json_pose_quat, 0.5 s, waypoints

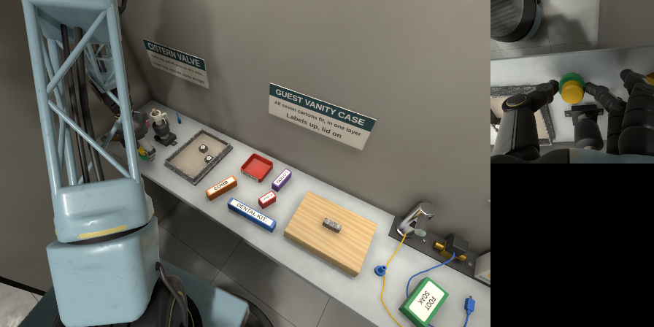R 505 463 51, 0 0 -100, 31 95 0, 44, tips 0 -35 175, 30 94 176, 0 32 178, -30 95 176. Camera 102 -169 745, 55 29 -78, 41 -91 -5
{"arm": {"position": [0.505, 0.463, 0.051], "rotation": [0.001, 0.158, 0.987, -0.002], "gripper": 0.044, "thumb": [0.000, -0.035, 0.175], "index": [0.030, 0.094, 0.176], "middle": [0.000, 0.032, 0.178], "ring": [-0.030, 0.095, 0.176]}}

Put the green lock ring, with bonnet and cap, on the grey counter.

{"arm": {"position": [0.504, 0.463, 0.025], "rotation": [0.001, 0.158, 0.987, -0.001], "gripper": 0.029, "thumb": [0.000, -0.018, 0.170], "middle": [0.000, 0.003, 0.168]}}
